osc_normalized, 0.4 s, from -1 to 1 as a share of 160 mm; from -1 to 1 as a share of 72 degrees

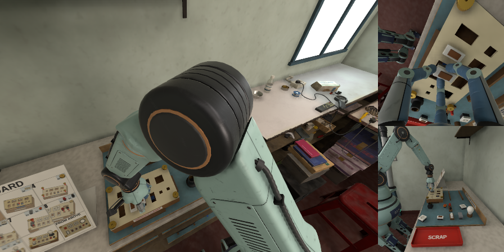R 320 279 102, 0 -1 -100, 100 7 0, 22, tips 0 -19 145, 17 9 146, -17 9 146. Base. Camera 50 181 732, 67 -26 -70, -36 -93 0

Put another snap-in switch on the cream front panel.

[0.003, 0.000, -0.013, 0.000, 0.000, 0.000, 0.89, 0.000, 0.000, 0.000, -0.007, 0.006, -0.001, 0.000, 0.000, 0.000, 0.000, 0.000, 0.000]
